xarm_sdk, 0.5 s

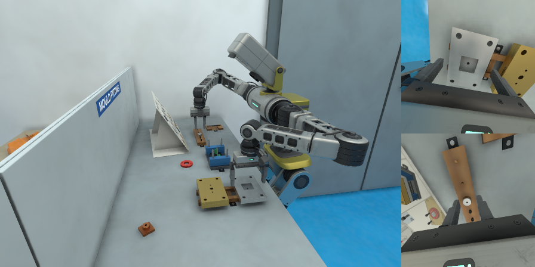R 355 -244 73, 0 0 -100, -100 1 0, 39. L 255 339 62, 0 0 -100, 100 -1 0, 110. Base. Camera 524 1054 568, -12 -92 -38, -99 14 -3
right.set_servo_cartesian([355.1, -243.6, 72.8, -179.7, -0.1, -90.7])
right.set_gripper_position(301)
left.set_servo_cartesian([254.8, 339.1, 61.7, -180.0, 0.3, 89.6])
left.set_gripper_position(849)
base.move(0.0, 0.0, 0.0)

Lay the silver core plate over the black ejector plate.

right.set_servo_cartesian([355.1, -243.5, 72.7, -179.8, -0.2, -90.8])
left.set_servo_cartesian([255.5, 338.8, 34.3, -180.0, 0.2, 89.6])
base.move(-0.2, 0.0, 0.0)
